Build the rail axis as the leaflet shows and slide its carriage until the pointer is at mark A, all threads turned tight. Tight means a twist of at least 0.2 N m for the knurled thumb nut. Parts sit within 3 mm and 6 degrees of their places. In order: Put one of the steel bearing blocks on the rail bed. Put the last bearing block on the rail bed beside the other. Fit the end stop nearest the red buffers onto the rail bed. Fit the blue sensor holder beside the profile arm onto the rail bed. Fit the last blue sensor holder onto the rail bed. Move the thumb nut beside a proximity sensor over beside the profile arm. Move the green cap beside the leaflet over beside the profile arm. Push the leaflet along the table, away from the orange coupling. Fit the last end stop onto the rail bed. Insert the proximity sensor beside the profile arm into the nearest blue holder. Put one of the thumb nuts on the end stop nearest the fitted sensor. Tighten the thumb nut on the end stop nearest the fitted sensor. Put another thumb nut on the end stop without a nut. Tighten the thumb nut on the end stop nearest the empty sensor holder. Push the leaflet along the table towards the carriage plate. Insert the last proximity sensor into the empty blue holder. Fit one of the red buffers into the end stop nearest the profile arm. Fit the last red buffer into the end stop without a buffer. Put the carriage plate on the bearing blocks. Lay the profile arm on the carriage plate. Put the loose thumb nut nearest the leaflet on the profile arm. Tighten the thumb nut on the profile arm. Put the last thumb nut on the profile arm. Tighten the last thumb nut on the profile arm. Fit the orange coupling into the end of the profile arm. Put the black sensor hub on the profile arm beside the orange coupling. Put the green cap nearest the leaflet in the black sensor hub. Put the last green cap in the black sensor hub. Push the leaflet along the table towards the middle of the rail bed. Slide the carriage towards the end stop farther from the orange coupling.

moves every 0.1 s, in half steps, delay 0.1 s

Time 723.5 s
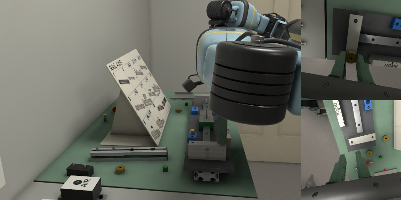C517 R562549530499600500401500517022e627514568 L542574418500600500536500593024e532517341

L497498503502610501500
L497498503502610501500e500502500
L499498502502610499500
L499498502500610500500
L499498502500610500500
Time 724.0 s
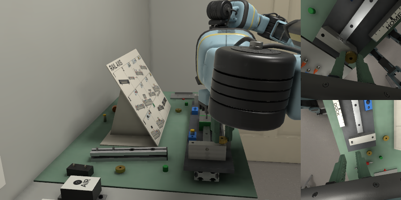C517 R562549530500600500401500517022e627514568 L542574418500600500599500517024e532519341

L499498502502612499500e500504500
L499498502502612499500
L499498502502610499500
L499498502500610500500e499500498
L499498502500610500500
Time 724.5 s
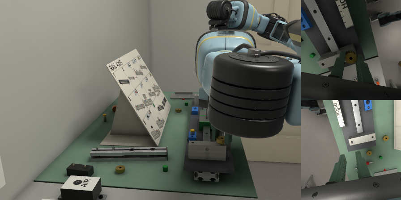C517 R562549530500600500401500517022e627514568 L542574418500600500565500424024e532521341

L499498502502610501500
L499498502502610499500
L499498502500610500500e499498498
L499498502501610502500
L498498501501610502500
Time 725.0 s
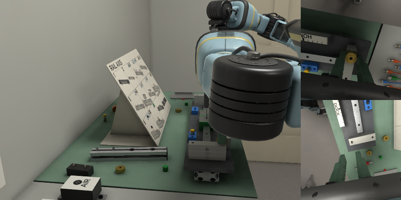C517 R562549530500600500401500517022e627514568 L542574418500600500469500405024e532522341

L498498501500610500500
L498498501500610500500
L498498501500610500500e500500500
L498498501500604500500
L498498501500564500500
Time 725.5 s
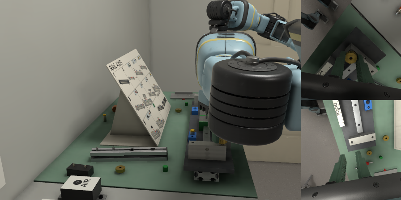C517 R562549530499600500401500517022e627514568 L542574418500600500403500477024e532524342

L498498501500522500500
L498498501500504500500
hold
hold
L498498501500452500512
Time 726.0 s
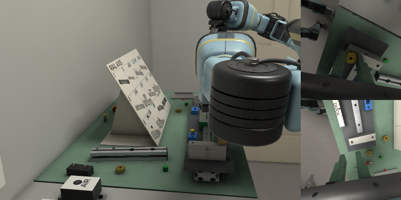C517 R562549530500600500401500517022e627514568 L542574418500600500400500497024e532524342

L498498501500408500500
L498498501500390500500e500490500
L500500500500388500500
L500500500500388500500
L500500500500390500500
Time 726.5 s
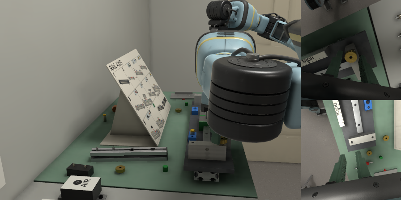C517 R562549530500600500401500517022e627514568 L542574418500600500436500423036e532523342

L500500500500390500500e500492500
L502500499500390500500
L502500499500390500500
L500500500502390499500
L498500501502390499500e502492499
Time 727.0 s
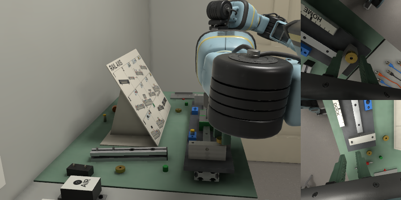C517 R562549530500600500401500517022e627514568 L542574418500600500533500406036e532522342

L500500500500390500500
L500500500500390500500
L500500500500390500500
L500500500500390500500e501492502
L500500500500390500500
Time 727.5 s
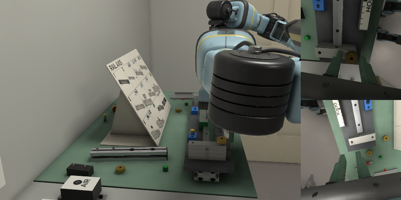C517 R562549530500600500401500517022e627514568 L542574418500600501598501480036e532520341

L500500500500390500500
L500500500500390500500
L500500500500390500500e501486498
L500500500500390500500
L500500500500390500500
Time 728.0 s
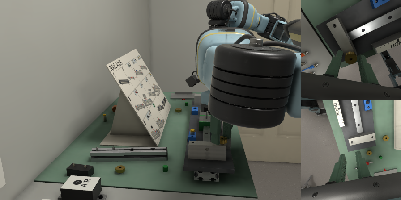C517 R562549530499600500401500517022e627514568 L541574418499600501568500574036e532518341

L500500500500390500500
L500498500500390500500
L500500500500390500500e501492502
L500500500500390500500
L500500500500390500500
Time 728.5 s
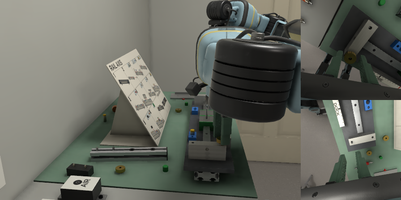C517 R562549530500600500401500517022e627514568 L541574418499600501472499596036e532516341

L500500500500390500500e501488498
L500500500500398500500
L500500500500436500500
L500502500499484498464
L500500500502542499500
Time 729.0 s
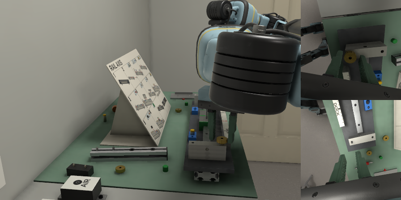C517 R562549530500600500401500517022e627514568 L542574418499600501412499547035e532514341

L500500500502588499500
L498500501501608502500e499504498
L498500501501610502500
L498498501501610502500
L498498501500610500500
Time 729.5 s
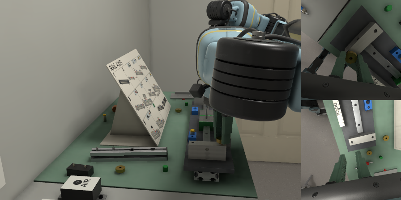C517 R562549530500600500401500517022e627514568 L542574418500600501476499597023e532516341

L498498501500610500500e499502498
L496498501502610501500
L496498501502612501500
L496498501502610501500
L498498501501610502500e500502500
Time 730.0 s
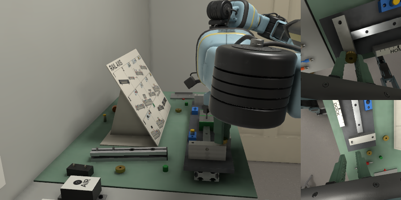C517 R562549530499600500401500517022e627514568 L542574418500600501571500570023e532518341

L498498501500610500500
L498498501500610500500
L496498501502610501500e501506502
L496498501502610499500
L498498501500610500500
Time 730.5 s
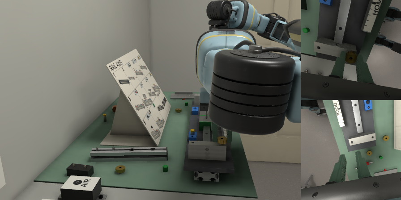C517 R562549530500600500401500517022e627514568 L542574418500600501597500476023e532520341

L498498501501610502500e500500500
L498498501501610502500
L498498501501610502500
L498498501502610501500e501502498
L498498501502610499500
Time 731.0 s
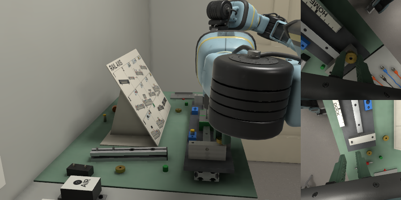C517 R562549530500600500401500517022e627514568 L542574418500600500530500404023e532522341

L498498501500610500500
L498498501501610502500
L498498501501612502500e500500500
L498498501501610502500
L498498501500610500500
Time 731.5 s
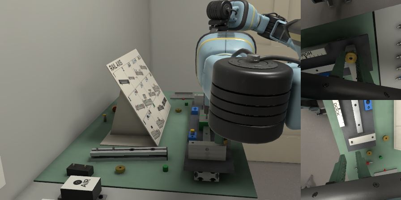C517 R562549530500600500401500517022e627514568 L542574418500600501433500426023e532523341

L498498501500610500500
L498498501501604502500e500498500
L498498501501566502500
hold
hold
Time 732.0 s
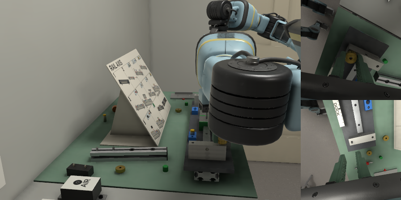C517 R562549530500600500401500517022e627514568 L542574418500600500400500496023e532524341

hold
L496498501500454500513
L498498501500408500500
L500498500500390500500
L500500500500390500500e501490496
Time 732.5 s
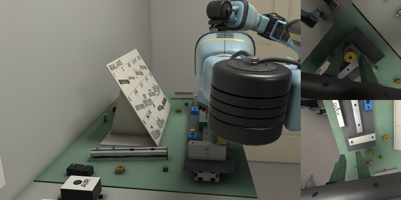C517 R562549530500600500401500517022e627514568 L542574418500600501411500455036e532524341

L500500500500390500500
L500500500500390500500
L502502499500390500500
L502500499500390500500
L500500500500390500500e500490500
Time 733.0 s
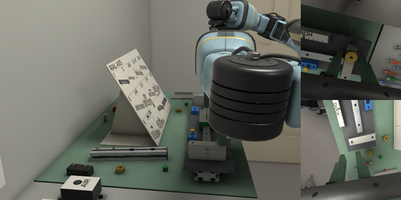C517 R562549530500600500401500517022e627514568 L542574418500600501493501400036e532522341

L500500500500390500500
L500500500500390500500
L500500500500390500500
L500500500500390500500
L500500500500390500500e501488496
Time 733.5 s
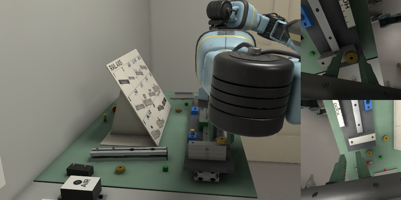C517 R562549530500600500401500517022e627514568 L542574418500600500582501442036e532521341

L500500500500390500500
L500500500500390500500
L500500500500390500500
L500498500500390500500
L500498500500390500500
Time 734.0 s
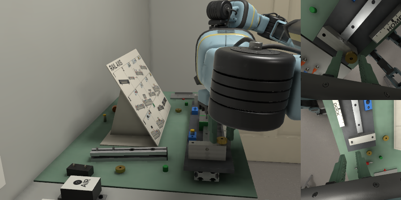C517 R562549530500600500401500517022e627514568 L542574418500600501592500540036e532519341

L500500500500390500500e501486498
L500502500500390500500
L500500500500390500500
L500500500500390500500
L500500500500390500500
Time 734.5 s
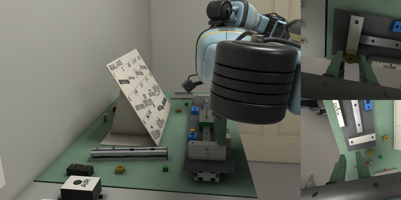C517 R562549530500600500401500517022e627514568 L542574418500600501513499599036e532517341

L500500500500390500500
L500500500500390500500e501490504
L500500500500390500500
L501500502500398500500
L500500500500436500500
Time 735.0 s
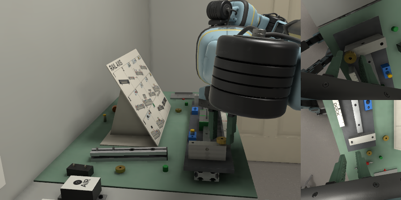C517 R562549530500600500401500517022e627514568 L542574418499600501422499563036e532515341

L500500500500484500464
L500500500500542500500e500498500
L500500500500586500500
L496500501500606500500
L496500501500612500500e499506498
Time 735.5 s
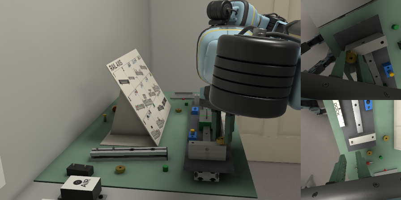C517 R562549530500600500401500517022e627515568 L542574418500600501439499579023e532515341

L496500501500612500500
L496500501501610502500
L496500501501610502500
L496500501501610502500e499504498
L496500501502610501500
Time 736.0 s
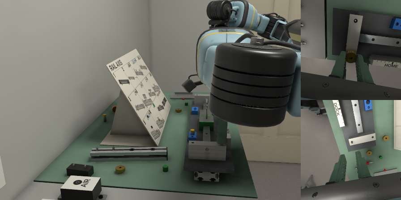C517 R562549530500600500401500517022e627514568 L542574418500600500537500593023e532518341

L496500501502612501500
L496500501500612500500e499504498
L497500503500610500500
L497500503501610502500
L497500503502612501500e500506500
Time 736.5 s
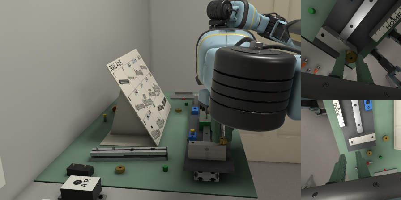C517 R562549530499600500401500517022e627514568 L542574418500600500599500517023e532519341

L497500503502612499500
L497500503501610502500
L497498503501610502500e500502500
L497498503502610499500
L497498503502610499500
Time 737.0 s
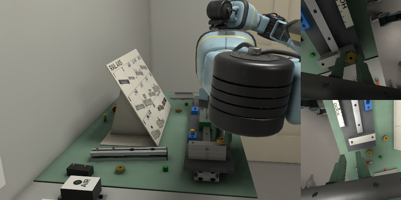C517 R562549530499600500401500517022e627514568 L542574418500600500565500424023e532521341

L498498501501612502500e499504498
L498498501501612502500
L498498501501610502500
L498498501502610499500e501502502
L498498501500610500500
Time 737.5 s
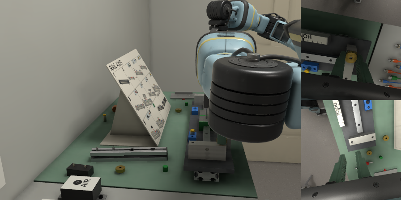C517 R562549530500600500401500517022e627514568 L542574418500600501468500405023e532523341

L498498501501610502500
L498498501501610502500e500504500
L498498501501610502500
L498498501500602500500e500498500
L496498501500564500500
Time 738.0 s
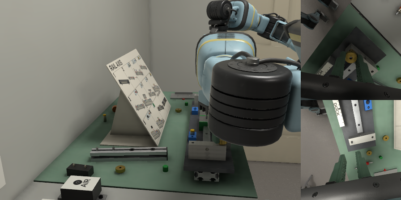C517 R562549530499600500401500517022e627514568 L542574418500600501403500477023e532524341

L496498501501524502500
hold
hold
L498500501500500500500
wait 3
L498500501500454500513
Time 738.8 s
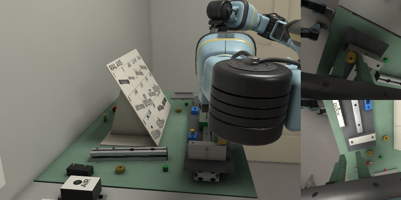C517 R562549530500600500401500517022e627514568 L542574418500600501400500497023e532524341

L496498501500412500500
L496498501500396500500
L500500500500394500500
L502500499500396500500e501488496
L502500499500396500500
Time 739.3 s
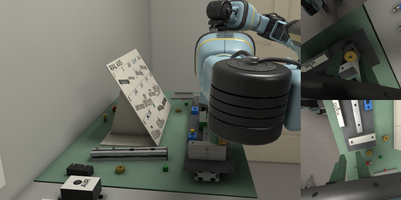C517 R562549530500600500401500517022e627514568 L541574418500600501426500433036e532524341

L500500500500396500500
L500502500500396500500
L500500500502396499500
L500500500502396499500
L500500500499396498500e500492500
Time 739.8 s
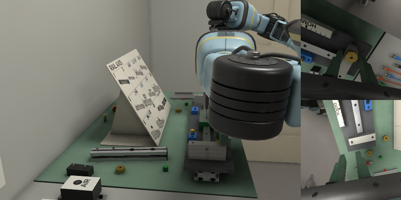C517 R562549530500600500401500517022e627514568 L541574418499600501514501401036e532522341

L500500500499396498500
L500498500500396500500
L500500500500396500500
L500500500500396500500e501490502
L500500500500396500500
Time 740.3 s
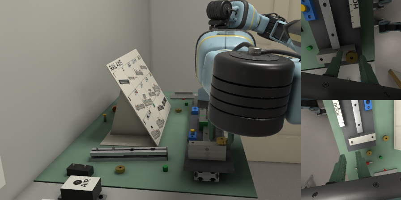C517 R562549530500600500401500517022e627514568 L541574418500600501590501456036e532521341

L500500500500398500500
L500500500500396500500
L500500500500396500500
L500500500500396500500e501488498
L500500500500396500500
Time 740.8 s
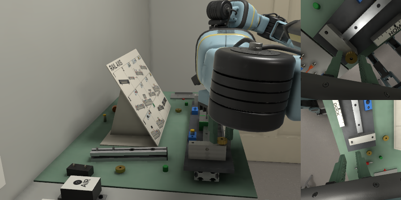C517 R562549530500600500401500517022e627514568 L541574418500600501587500549036e532519341

L500500500500396500500
L500500500500396500500
L500500500500404500500
L500500500500440500500
L500502500500486500464
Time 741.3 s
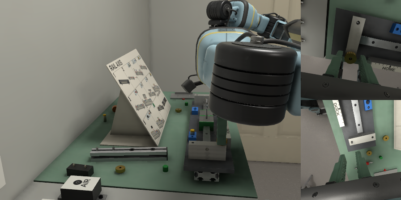C517 R562549530500600500401500517022e627514568 L541574418499600501511499599036e532517341

L500500500500540500500e500498500
L500500500500582500500
L500500500500600500500
L500500500500604500500e499504498
L499500498500604500500
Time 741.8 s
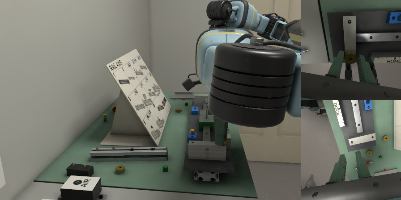C517 R562549530500600500401500517022e627514568 L541574418499600501550500587025e532518341

L499500498500604500500
L499500498500604500500
L499500496500604500500e501504502
L497500497501604502500
L497500497501604502500
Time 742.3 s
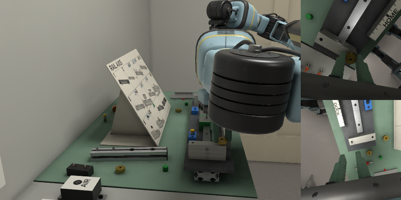C517 R562549530499600500401500517022e627514568 L542574418500600501600500508023e532520341

L495500497499602502500e500500500
L495500497499604502500
L495500497501604502500
L493500498501604502500
L493500498501604502500e500500500
